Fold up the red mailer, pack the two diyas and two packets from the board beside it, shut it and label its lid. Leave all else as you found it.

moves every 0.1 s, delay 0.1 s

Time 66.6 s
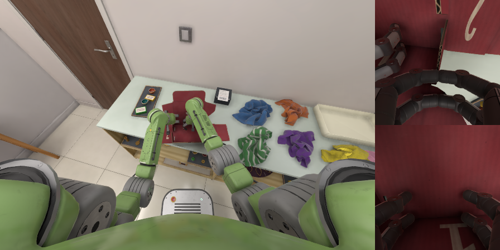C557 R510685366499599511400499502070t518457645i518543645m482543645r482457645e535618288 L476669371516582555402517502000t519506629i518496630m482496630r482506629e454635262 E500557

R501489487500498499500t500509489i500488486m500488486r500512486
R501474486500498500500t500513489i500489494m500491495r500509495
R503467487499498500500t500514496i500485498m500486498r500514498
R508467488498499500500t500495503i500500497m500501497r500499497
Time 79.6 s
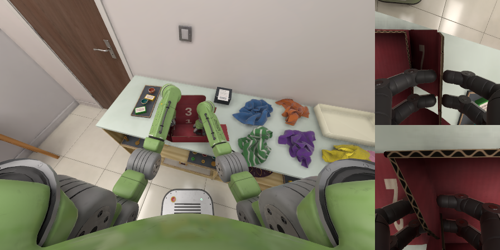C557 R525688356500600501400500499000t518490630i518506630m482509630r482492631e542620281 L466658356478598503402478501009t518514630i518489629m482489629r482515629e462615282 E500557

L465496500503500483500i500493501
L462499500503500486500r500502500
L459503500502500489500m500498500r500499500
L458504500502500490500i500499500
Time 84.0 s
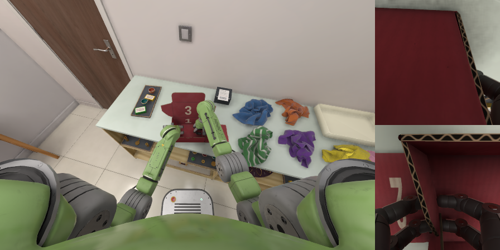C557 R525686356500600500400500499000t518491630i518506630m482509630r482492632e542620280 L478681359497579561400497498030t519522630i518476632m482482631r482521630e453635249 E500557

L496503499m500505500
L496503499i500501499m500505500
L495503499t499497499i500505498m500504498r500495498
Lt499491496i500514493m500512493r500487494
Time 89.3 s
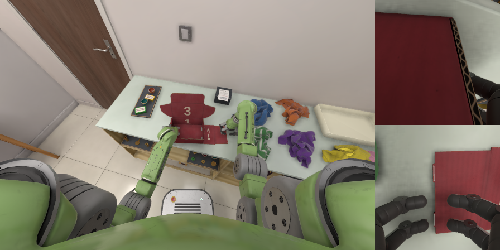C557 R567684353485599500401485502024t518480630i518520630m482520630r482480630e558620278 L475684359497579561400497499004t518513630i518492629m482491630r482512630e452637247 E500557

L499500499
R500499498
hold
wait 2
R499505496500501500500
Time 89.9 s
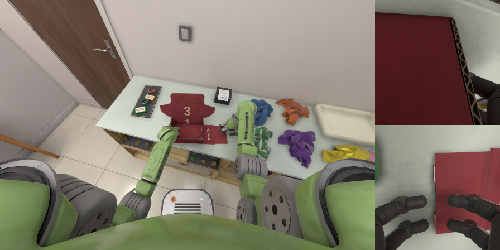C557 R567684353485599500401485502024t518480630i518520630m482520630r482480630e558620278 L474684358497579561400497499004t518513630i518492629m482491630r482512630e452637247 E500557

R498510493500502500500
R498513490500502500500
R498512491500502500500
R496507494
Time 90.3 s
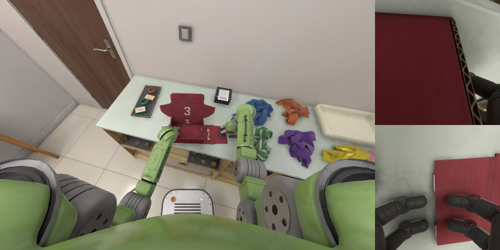C557 R567688350485599500401485504024t518480630i518520630m482520630r482480630e558621276 L474684358497579561400497499004t518513630i518492629m482491630r482512630e452637247 E500557

R493502497
R491502498m500501501 L500500499
R490502500t501499501
R490502500r500499501
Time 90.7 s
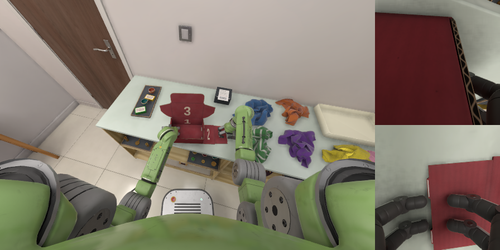C557 R565689350485599501401485505024t518480630i518520630m482520630r482480630e557622274 L475684359497579561400497499004t518513630i518492629m482492630r482512630e452637247 E500557

R491501499
R492496499t500502501
R493491498500500500500
R493485499500500498500t500506500r500501500 L501499499
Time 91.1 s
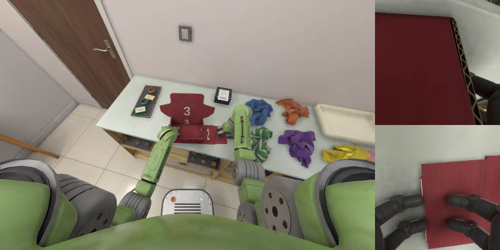C557 R562688350485599500401485505030t519475633i518520630m482520631r482478631e556622274 L474684358496579561400496499004t518513630i518492629m482492630r482512630e452637247 E500557

R492480500t500507498r500503499
R488477500t500509497
R485476500501501504500t499510496
R482477501501501510500t499511495r500504498
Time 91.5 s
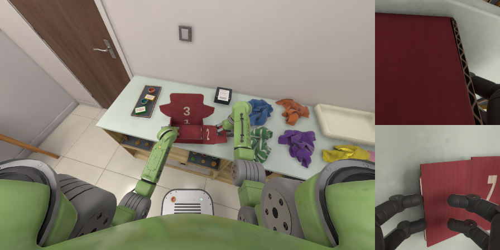C557 R560680350488599501401488505030t519474634i518520630m482520631r482478631e555619274 L474684358496579561400496499004t518513630i518493630m482492630r482513630e452637247 E500557

R480479501501500515500t499512495r500501500
R480483501500500518500t500511495
R479487500500500520500t500509496r500497502
R478490500501500519500r500495503
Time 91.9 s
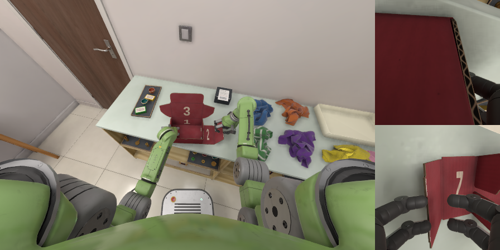C557 R553671351468595502405468505022t518482630i518520630m482521631r482484628e556616274 L474684358496580560400496499004t518513630i518493630m482492630r482513630e452637247 E500557

R479493500501500515500r500494504
R483500500500500508500t500501499r500497501
R488507500500500501500t501498502i500498501m500497500r500502500
R495512499500500494500i500497499m500497498r500504498
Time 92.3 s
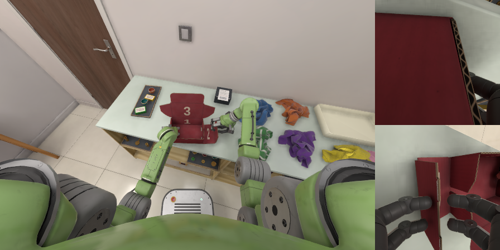C557 R545670351453588502412453504018t518486627i518520630m482521631r482479631e557615274 L474684358497579561400496499004t518513630i518493630m482492630r482513630e452637247 E500557

R501514499500500490500t500500501i500495498m500494497r500507497
R506514499499500488500
R509512498499500488500i500497499 Lt501487491m499519486r499478484
R510510498500501488500t500502500i500498499m500498500r500502500
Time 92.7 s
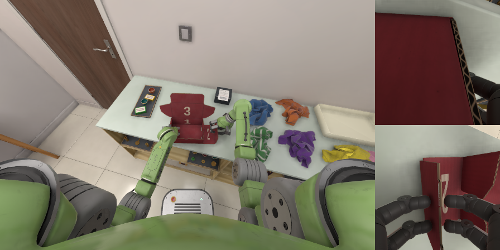C557 R546676351465594501406465505015t518485629i518516629m482515628r482485628e555617274 L475684358497579561400497499004t518513630i518493630m482492630r482513630e452637247 E500557

R509509499500501489500t500502500i500497499m500497500r500503500
R506506499500500493500t500503500i500496499m500496499r500504499
Rt500504499i500495499m500495499r500505499
Rt500505499i500495499m500495499r500505499
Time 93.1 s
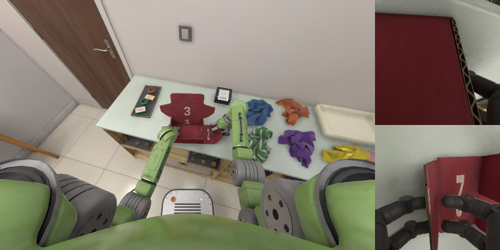C557 R550679351477597501403477505009t518487629i518512628m482512628r482488628e554618274 L475684358497579561400496499004t519513630i518493630m482492630r482513630e452637247 E500557

R499499499500500499500t500505499i500495499m500495499r500506499
Rt500505499i500495498m500495498r500506498
Rt500505499i500494498m500494498r500506498
R500500499t500505498i500494497m500493497r500507497
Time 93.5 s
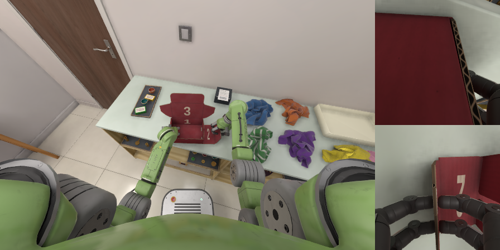C557 R550679351478597501403478505000t518492628i518507627m482508627r482492627e554618273 L474684358497579561400496499004t519513630i518493630m482492630r482513630e452637247 E500557

Rt500506498i500493498m500492497r500508497
Rt500506497i500492496m500491495r500509496
hold
R499498499500500499500t500507495i500491494m500490493r500510494
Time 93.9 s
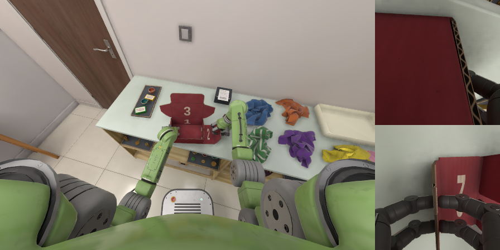C557 R550679351478597501403478505000t518492629i518507628m482507628r482492628e554618273 L475684358497579561400496499004t519513630i518493630m482492630r482513630e452637247 E500557

R495490499500500493500i500490494m500489493r500511494
R491481500499500486500t500508495i500489493m500488492r500511493
R487477500499500482500
R484478500499500481500t500509494i500488492m500487491r500513492
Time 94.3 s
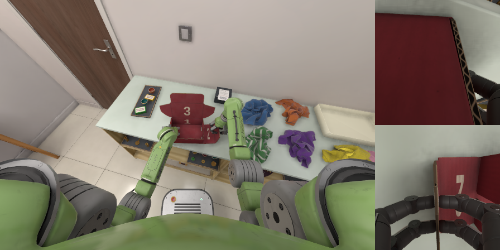C557 R548674351490600500401490505000t518492629i518507628m482507628r482492628e552617273 L474684358497579561400496499004t519513630i518492630m482492630r482513630e452637247 E500557

R482480500499500481500
R480481501499500481500i500486491m500485490r500514492
R478483501499500481500t500510493i500485490m500485489r500515491
R476484500499500482500
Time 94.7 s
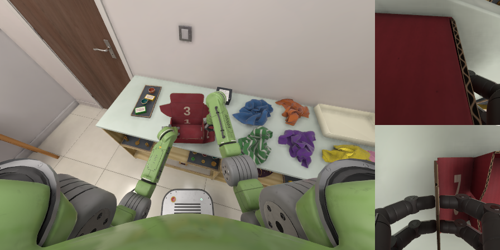C557 R542667351517599499402517505000t518492629i518507628m482507628r482492628e545613276 L475684358497579561400497499004t519513630i518493630m482492630r482513630e452637247 E500557

R474485500499500483500t500511493i500484489m500484488r500516490
R474487501500500485500t500508495i500488492m500487492r500513493
R484491500t500503498i500495497m500495497r500505498
R495494499500500500500t500499500i500501500m500501500r500499500
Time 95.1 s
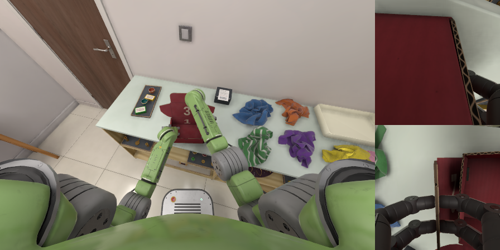C557 R532661352539592498408539505000t518492629i518507628m482507628r482492628e537608280 L475684358497579561400497499004t519513630i518492630m482492630r482513630e452637247 E500557

R504496499500500504500t500498500
R508495499501500507500t500498500i500502500m500502500r500498500
R513495498502500511500t500498500i500502500m500502500r500498500
R519494498503500514500t500494501i500506500m500506500r500494500
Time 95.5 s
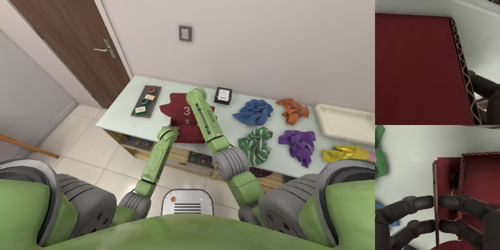C557 R534659351533594499406533505003t518490629i518509628m482509628r482490629e537608280 L475684358497579561400497499004t519513630i518492630m482492630r482513630e452637247 E500557

R525494498503499517500t500490501i500510501m500510501r500490501
R529493498504499519500i500509502m500509502
R534496497504500517500i500507502r500494501
R538499497504500514500m500503501
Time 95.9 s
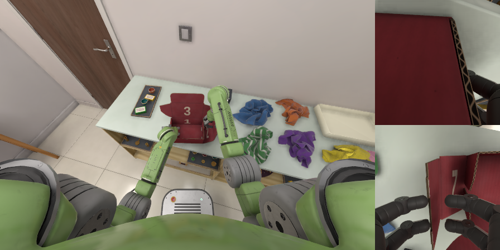C557 R543657351508600504400508505021t518480630i518518630m482518630r482481630e546609274 L475684358497579561400497499004t519513630i518492630m482492630r482513630e452637247 E500557

R540502497503500511500
R542503497503500509500
R543504497503500508500m500501500
R541504497503500508500
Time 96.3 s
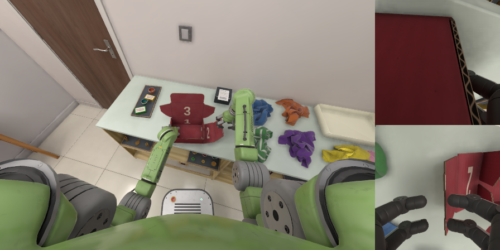C557 R560658350492599509400492505025t518480630i518520630m482520630r482479630e553611270 L475684358497579561400497499004t519513630i518492630m482492630r482513630e452637247 E500557

R526502498
Re503510501 Le500504500
R500499499e500510502 Le500503500
hold
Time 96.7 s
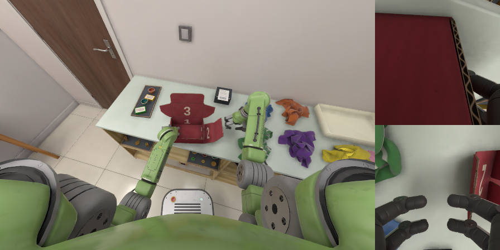C557 R568659350486598511401486505025t518480630i518520630m482520630r482479630e557612270 L474684358497579561400496499004t519513630i518492630m482492630r482513630e452637247 E500557

hold
R503517500500500502500
R506534502501500504500
R507543502501500505500
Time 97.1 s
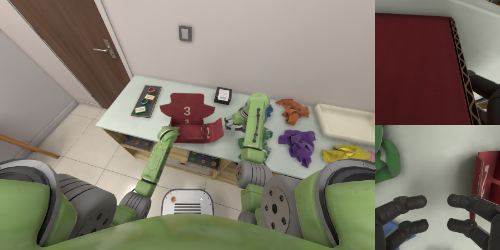C557 R569664350485598511401484505025t518480630i518520630m482520630r482479630e557615271 L475683358497579561400497499004t519513630i518492630m482492630r482513630e452637247 E500557

R505541502501499505500
R496532501500499506500
R487521501501500507500
R481506500501500506500
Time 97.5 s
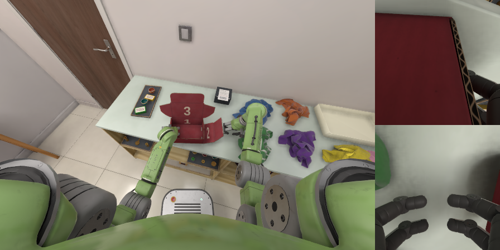C557 R569679351477597511403476504025t518480630i518520630m482520630r482479630e559621271 L474683358497579561400496499004t519513630i518492630m482492630r482513630e452637247 E500557

R478496499501500505500 Lt499487492m501518487r501477483
R475486500501500504500
R472483500
R469480501500500501500
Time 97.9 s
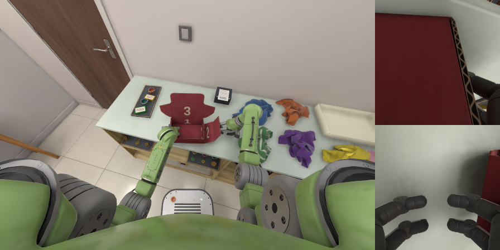C557 R560676352470595512405469504025t518480630i518520630m482520630r482479630e558621270 L475683358497579561400497499004t518513630i518492630m482492630r482512630e452637247 E500557

R467481500
R466483499
R465485499
R464488499500500500500
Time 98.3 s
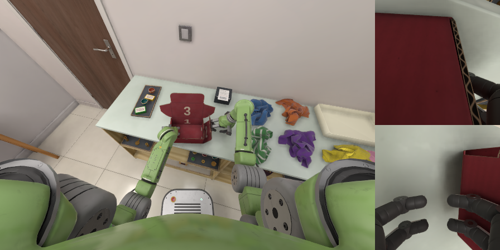C557 R546669352470595512405469504024t518480630i518520630m482520630r482479630e554619269 L475683358497579561400497499004t517513630i518493630m482492630r482512630e452637247 E500557

R463491500500500499500
R465496500501500500500
R468500500502501501500i500502501
R474504499504502502500
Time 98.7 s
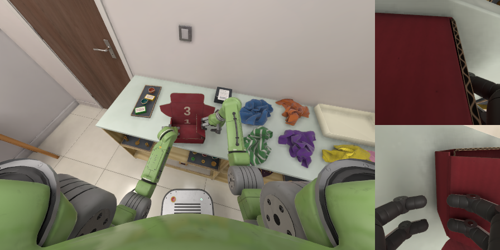C557 R532667352471595513405470504024t518480630i518520630m482520630r482479630e550617268 L475683358497579561400497499004t517513630i518493630m482492630r482512630e452637247 E500557

R479507499506502503500
R485511499508502501500
R490514499509502498500i500506504
R495515499510503492500i500507505
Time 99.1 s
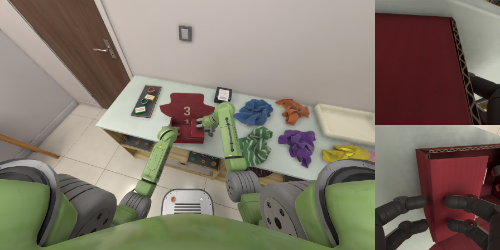C557 R524669353470593522405468504022t518480630i518517627m482520630r482479630e549620264 L474684358497579561400496499004t517513630i518493630m482492630r482513630e452637247 E500557

R498514500510503487500i500506505
R499514500512503485500
R499513501514502485500
R500514501515502486500t501502500i500499500
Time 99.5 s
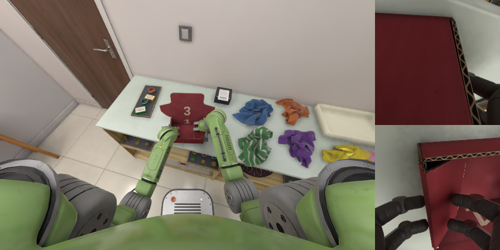C557 R524674354487592536401484504030t518478630i518525633m482520630r482479630e548624257 L475684358497579561400497499004t517513630i518493630m482492630r482512630e452637247 E500557

R500514502516502487500i500497500
R501517502517503489500i500495497m500498499r500502499
R501517502517503491500t500504498i500490495m500493497r500507497
R501512500511502494500t500509496i500485492m500487494r500514494
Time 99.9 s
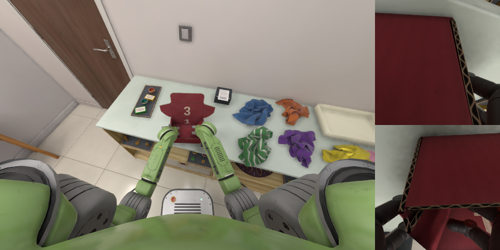C557 R524680356503583556400500506027t519479631i518522631m482520630r482479630e548629249 L475683359497579561400497499004t517513630i518493630m482492630r482513630e452637247 E500557

R501505499t500513493i500481490m500482490r500520490
R502502499t500513493i500482490m500485491r500520489
R502502499t500511495i500485493m500487493r500518491
R501501499i500489494r500516492
